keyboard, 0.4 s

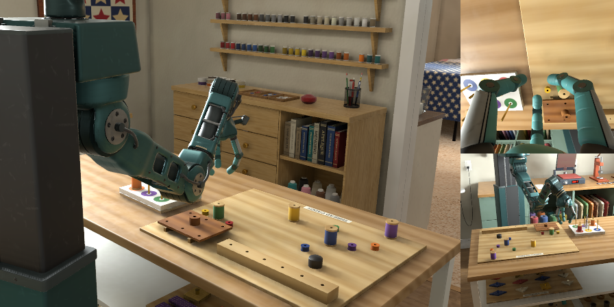R -20 441 1411, 2 100 9, 18 9 -98, 41, tips 0 -29 153, 25 14 152, -25 14 153. Base. Camera 1404, 1 27 96, 100 -2 0

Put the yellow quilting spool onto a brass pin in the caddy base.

> d83 f19 s36 e10 x1
